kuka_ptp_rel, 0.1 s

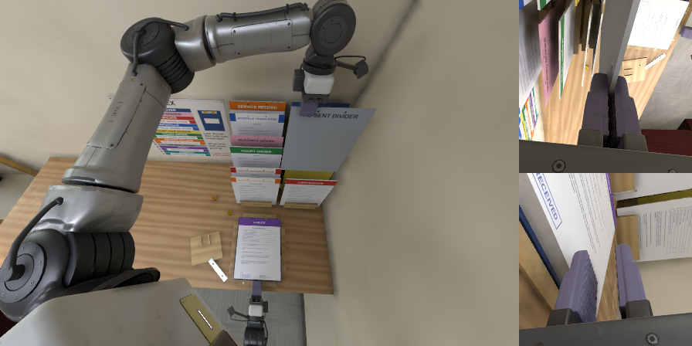R joints -34 -1 -21 71 -30 41 -83, 144 1 58, 76 63 -15, 12 10 99, 20. L joints 103 37 -90 89 107 -98 2, 556 189 629, -8 -7 -99, -77 -63 11, 3. Torso joints 599. Base. Head 42 62. Camera 208 43 949, 35 31 -88, 67 -74 0

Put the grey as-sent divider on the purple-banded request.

R: PTP_REL {A1 0.18, A2 -0.08, A3 -0.36, A4 1.64, A5 0.18, A6 1.82, A7 0.08}
L: PTP_REL {A1 -2.02, A2 2.36, A3 0.83, A4 2.59, A5 2.46, A6 0.92, A7 0.45}
L: GRIP(0.0)
